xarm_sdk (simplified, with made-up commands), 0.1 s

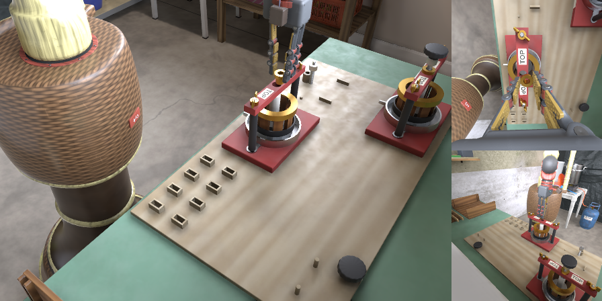R 564 74 988, 1 -1 -100, 94 -33 1, 29. Camera 663 -780 1530, -19 70 -69, 96 26 0
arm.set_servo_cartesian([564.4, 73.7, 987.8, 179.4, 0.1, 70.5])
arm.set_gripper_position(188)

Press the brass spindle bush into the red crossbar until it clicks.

arm.set_servo_cartesian([555.5, 84.6, 984.2, 179.9, -0.1, 70.5])
arm.set_gripper_position(128)
